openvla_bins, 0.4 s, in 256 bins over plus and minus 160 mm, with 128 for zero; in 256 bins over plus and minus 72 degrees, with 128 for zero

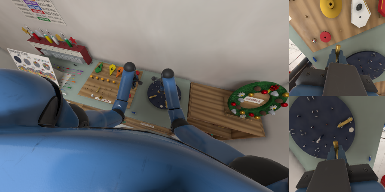R 144 -33 826, 0 45 89, -26 86 -44, 12. L -94 -81 850, 0 45 89, 77 -56 29, 12. Base. Camera 851, 0 -45 -89

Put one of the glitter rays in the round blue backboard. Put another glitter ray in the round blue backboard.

128 128 128 128 128 128 1 128 128 128 128 128 128 1 129 123 128
